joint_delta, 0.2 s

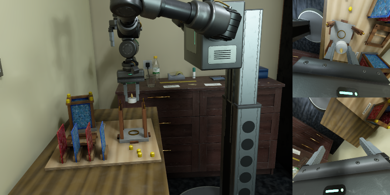R joints 135 27 -116 113 -71 35 -142, 466 -203 396, 0 0 -100, 71 71 0, 110. L joints 108 22 -116 125 -65 3 100, 423 161 189, 0 0 -100, 100 1 0, 36. Torso joints 789. Base. Camera 414 1244 488, -5 -96 -27, -100 6 -5

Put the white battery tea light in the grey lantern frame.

R500499500500500500500500 L437492478472511438477495 B500500500
